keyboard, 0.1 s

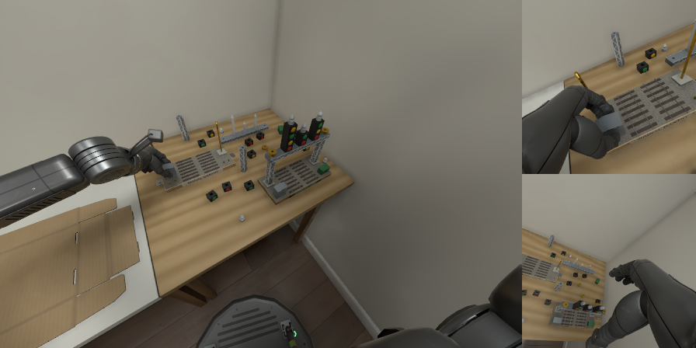R 56 -58 307, 1 100 -1, -24 1 97, 96, tips 15 -12 123, 21 106 124, 4 106 125, -13 107 122, -28 104 102. L -276 431 369, 30 94 17, 49 0 -87, 17, tips 15 -31 124, 24 -63 125, 6 -63 125, -10 -42 56, -22 -41 51. Base. Head -14 41. Camera 509, 3 76 65, 100 -4 0

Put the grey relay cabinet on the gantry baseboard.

L> a1 f7 x14
